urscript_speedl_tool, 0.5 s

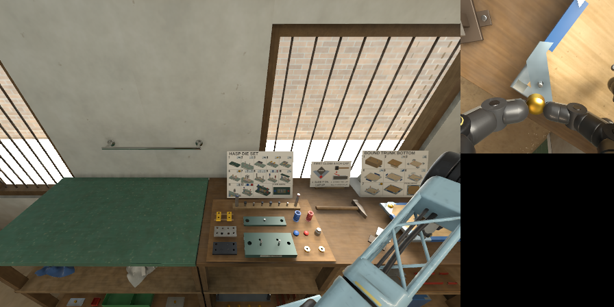R 907 764 488, -1 100 -1, 83 1 55, 16, tips 0 -22 158, 30 95 176, 0 17 160, -30 94 176. Base. Head -12 33. Camera 871, 0 55 83, 100 0 0

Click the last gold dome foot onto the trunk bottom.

speedl(in_tool([0.028, 0.009, 0.019, 0.01, -0.01, 0.00]), a=5)
rq_move(253)
set_thumb([0.000, 0.000, 0.000])
set_index([0.000, 0.000, 0.000])
set_middle([0.000, 0.000, 0.000])
set_ring([0.000, 0.000, 0.000])
set_base([0.000, 0.000, 0.000])
set_head([0.00, 0.00])
